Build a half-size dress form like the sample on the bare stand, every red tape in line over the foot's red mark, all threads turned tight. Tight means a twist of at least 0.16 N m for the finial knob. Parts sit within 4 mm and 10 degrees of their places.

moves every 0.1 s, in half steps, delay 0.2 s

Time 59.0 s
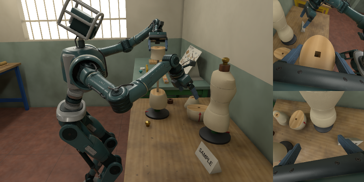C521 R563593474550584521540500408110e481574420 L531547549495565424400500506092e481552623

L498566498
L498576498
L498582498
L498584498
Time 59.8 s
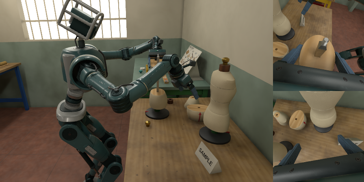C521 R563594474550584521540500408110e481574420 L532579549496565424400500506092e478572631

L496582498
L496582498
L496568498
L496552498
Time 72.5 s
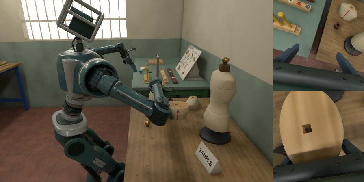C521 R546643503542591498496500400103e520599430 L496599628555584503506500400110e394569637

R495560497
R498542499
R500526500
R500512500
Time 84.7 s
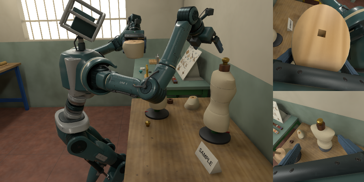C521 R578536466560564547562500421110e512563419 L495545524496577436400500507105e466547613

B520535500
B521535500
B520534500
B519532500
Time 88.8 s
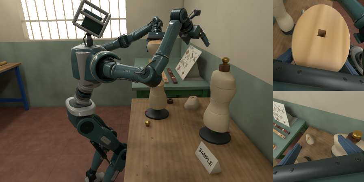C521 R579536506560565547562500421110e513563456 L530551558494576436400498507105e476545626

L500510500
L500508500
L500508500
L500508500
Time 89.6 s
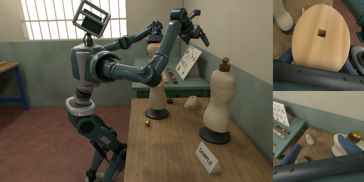C521 R579536506560564547562500421110e513563456 L531555558494576436400498507105e477548628

hold
L500524500
L498552500
L498570501
L498580500
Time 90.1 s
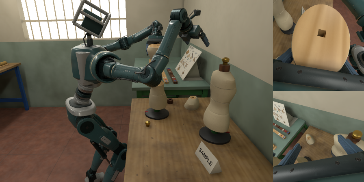C521 R579536506560564547562500421110e513563456 L531560558494577436400498507105e477551630

L498584500
L498584500
L498584500
L498582500
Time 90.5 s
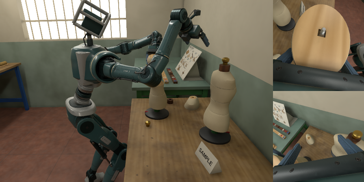C521 R579536507560565547562500421110e513563457 L531580558495576436400498506105e477563635

L496570499
L496554499
L496536499
L496522499
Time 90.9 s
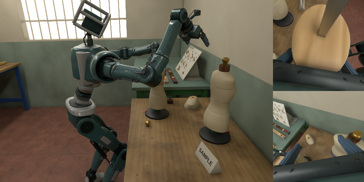C521 R579536506560565547562500421110e513563456 L531594558495576436400498506105e476572637

L496510499500502500500
hold
hold
L500500500500500500500
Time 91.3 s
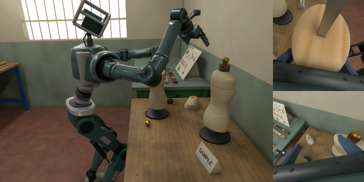C521 R579536506560564547562500421110e513563456 L531598558495576435400499506105e476573638

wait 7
R504524516500498500500 L500500500500500500510
R510550534500494500500
R517572546498492501500
R519584554498490501500
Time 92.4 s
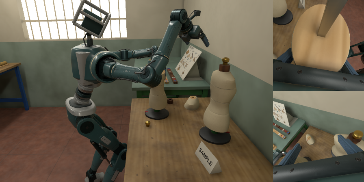C521 R580540509560565548563500422110e512565455 L531598558495576435400499505110e476573638

R520590559500490502500
R518592560500490502500 L500498502
R517592562498490501500 L500484516502502500500
R517592562498490501500 L501466535
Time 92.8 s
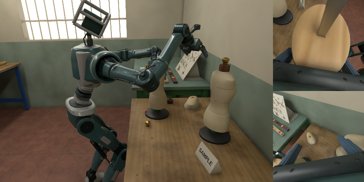C521 R584561523554566552569500428110e510569454 L531598558495576435400499505110e476573638

R519590561500490500500 L504450549500498500500
R519590561498488500500 L502444558500494500500
R518590558498490501500 L494450571500486500500
R518592560498490501500 L488460579498476500500
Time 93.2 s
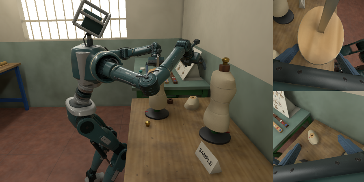C521 R588578535550567555574500433110e514575458 L531589566496576435400499505110e474568643

R517592562498490501500 L482472584498468500500
R518590560498490501500 L479478583498466500500
R518590560498490501500 L478482585498466500500
R518592560498490501500 L478482585499464498500
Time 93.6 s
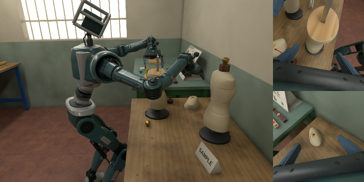C521 R592599548544569557579500439110e519584466 L528581584509576435401499485110e464567660

R518590560500490500500 L478482585499464498500
R516590558500490500500 L476482585498464500500
R516590558498490501500 L476482587500464500500
R517584556498490501500 L478480587500464500500
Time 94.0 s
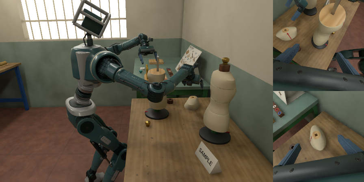C521 R596619561539570560584500446110e522593478 L522577602528575440409501459110e448566675

R513566545498492500500 L478480587498466500500
R509546531500494500500 L476482587499466498500
R504524516 L475484589500464498500
L477482589500464500500
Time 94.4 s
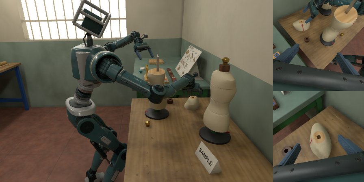C521 R599635572534571562587500452110e524599490 L517573622544574449424501435110e432565683

R500500500 L475482589498464500500
L475482589499464498500e430486515
L475482589499464498500
L475480591500464500500
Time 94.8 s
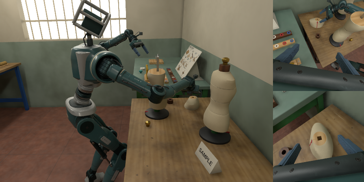C521 R599637573534571562588500452110e525599491 L511569643559572464448501415110e417563688

L475480591500464500500
L473482590500464498500
L473484590500464498500
L474484586499466498500
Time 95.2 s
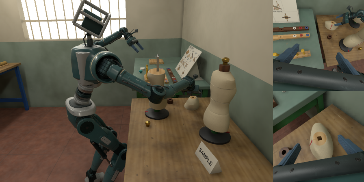C521 R599637573534571562588500452110e525599491 L505565661567572479470501405110e405562689

L477484573498470500500
L484488554500478500500
L493494527500488500500
L498498508
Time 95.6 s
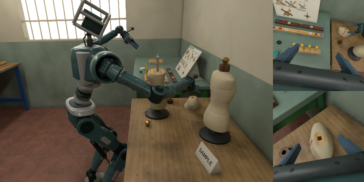C521 R599637573534571562588500452110e525599491 L499561679571571496495500400110e398562689

L500500500
hold
R502502500
R503518505498498500500
R504538509
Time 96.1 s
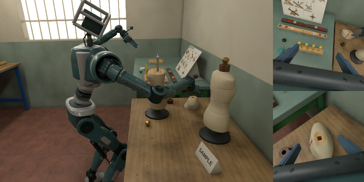C521 R600637573534571562588500452110e525599491 L499561680571571497497500400110e398562689

R505552514500496500500
R509556515
R508548517500498500500
R508538518500498500500
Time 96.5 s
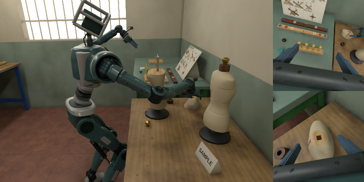C521 R601646575532571563589500454110e524603497 L499561680571571497497500400110e398562689

R509528521
R510520519
R505512512
hold
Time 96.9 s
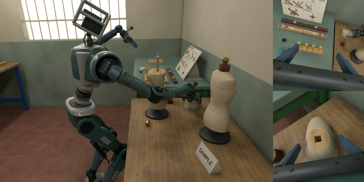C521 R603654580531571563589500455110e525604504 L499561680571571497497500400110e398562689

hold
R500498498500500500460
R500500500500500500460
R500500500500500500460
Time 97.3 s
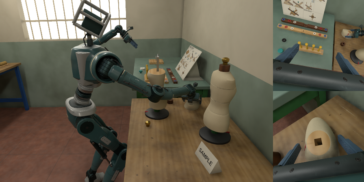C521 R603655580532571563589500455108e525604505 L499561680571571497497500400110e398562689

R500500500500500500460
R500500500500500500490
R500500500500500500490
R500500500500500500490
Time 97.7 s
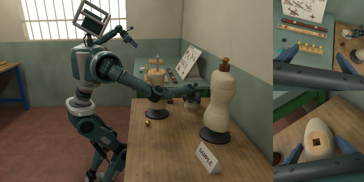C521 R603655580532571563589500455096e525604505 L499561680571571497497500400110e398562689

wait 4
R500470500
R500438500
R497410495500496500500
R490398489500492500500
R488390484500490500500
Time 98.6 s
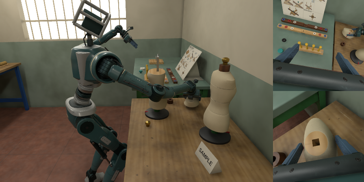C521 R603641580530571563590500457095e526600501 L499561680571571497497500400110e398562689

R485390480502490500500
R479390476502488500500
R476394473500488500500
R474394471500488500500
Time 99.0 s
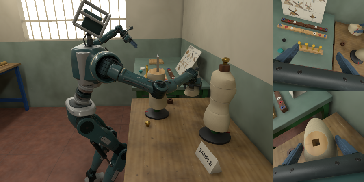C521 R599620576526571566593500463095e528592493 L499561680571571497497500400110e398562689

R475394469502488500500
R474396466502488500500
R472396466500486502500
R472396466500486502500
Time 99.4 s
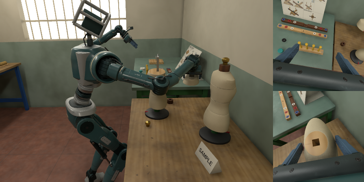C521 R593597569521571568596500471095e529583486 L499561680571571497497500400110e398562689

R474396466502488500500
R474396464502488500500
R472398466500488500500
R470398465500488500500
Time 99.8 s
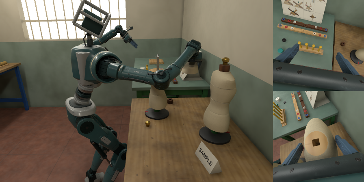C521 R587572560513571569598500482095e530574484 L499561680571571497497500400110e398562689

R468400463500488500500
R467404459500488500500
R465412458500490500500
R470430463500492500500
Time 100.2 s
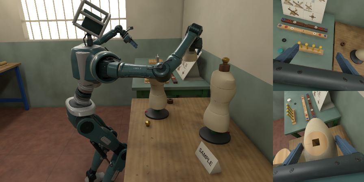C521 R581553553507571570599500489095e530564484 L499561680571571497497500400110e398562689

R478452474500494500500
R489476487500496500500
hold
hold
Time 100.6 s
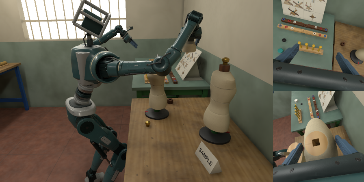C521 R576542547504571570600500494095e530558484 L499561680571571497497500400110e398562689

R500500500
R496500501
R477500502
R455500505
R434500508
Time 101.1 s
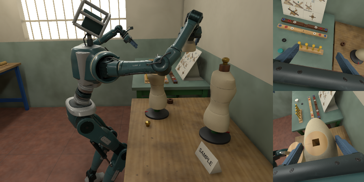C521 R575542547504571570600500494095e529559483 L499561680571571497497500400110e398562689

R418500512500500502500
R412502512
R408500513
R408500513
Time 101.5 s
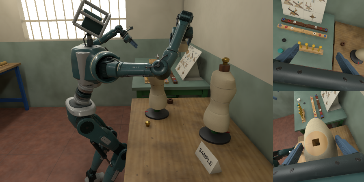C521 R559542549504571570600500493095e527563476 L499561680571571497497500400110e398562689

R412500512501500502500
R425502510
R440506507500498502500
R464512505
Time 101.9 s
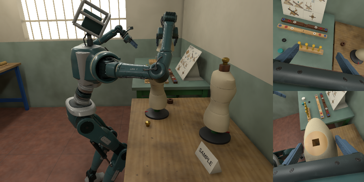C521 R538543552504571570600501493095e524564471 L499561680571571497497500400110e398562689

R483516504500500502500
R494512500
hold
hold
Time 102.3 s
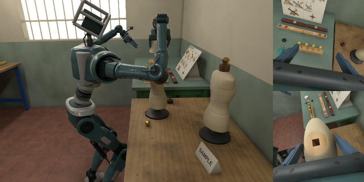C521 R533546553503572570600502494095e523565469 L499561680571571497497500400110e398562689

hold
R500502500
R500506500
R500508500
R500510500
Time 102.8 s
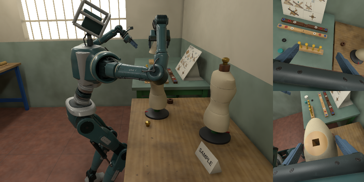C521 R533547553503572570600502494095e523565468 L499561680571571497497500400110e398562689

R500510500
R500508498
R500508498
R500510500
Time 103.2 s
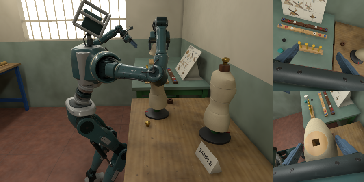C521 R533549553503572570600502494095e522566467 L499561680571571497497500400110e398562689

R500510500
R500510500
R500508500
R500508500
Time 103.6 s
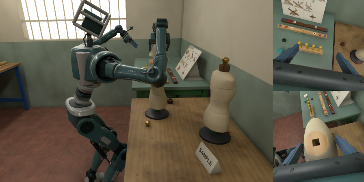C521 R533551553503572570600502494095e521567466 L499561680571571497497500400110e398562689

R500510498
R502510499
R504510499
hold
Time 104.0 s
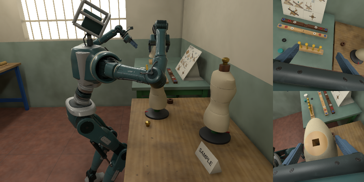C521 R532553553502571570600503494095e520568465 L499561680571571497497500400110e398562689

hold
R502500500
hold
hold
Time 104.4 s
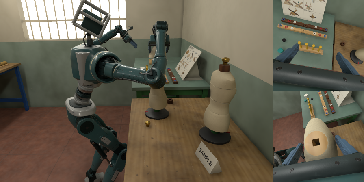C521 R532553553502571570600503494095e520568464 L499561680571571497497500400110e398562689

R504500499
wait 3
R504502501
R506504501
R506506500
hold
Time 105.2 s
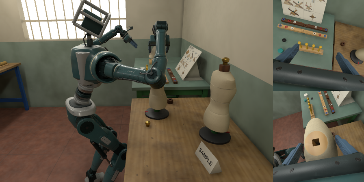C521 R532553553502572570600503494095e520568465 L499561680571571497497500400110e398562689

hold
R504532501
R504560501
R506574500
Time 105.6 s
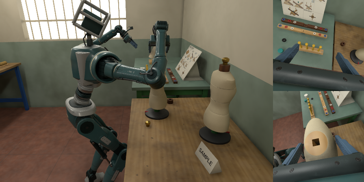C521 R532556553502572570600503494095e519569463 L499561680571571497497500400110e398562689

R504578499500502498500
R502570499
R502556499
R504540499
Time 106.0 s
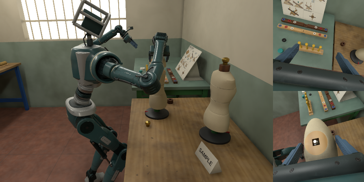C521 R532571553503571570600502493095e511571454 L499561680571571497497500400110e398562689

R504526499
R504512499
hold
hold
